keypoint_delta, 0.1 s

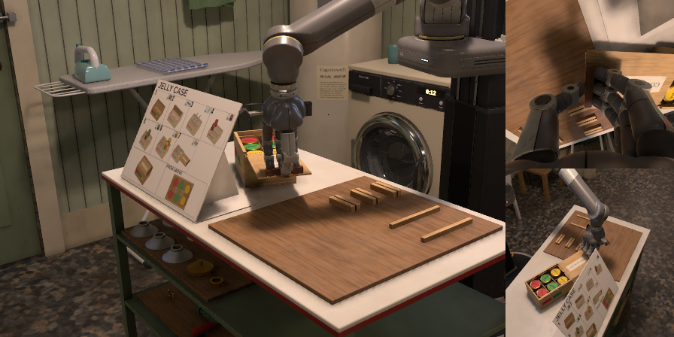R 55 488 1413, -1 100 9, -16 -9 98, 9, tips 0 -18 175, 30 15 178, 0 15 177, -30 14 178. Base. Camera 610, -1 33 94, 100 4 0

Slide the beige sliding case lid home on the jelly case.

R498500502501500509504501490t500517493i500489496m500490496r500488495 B500500500
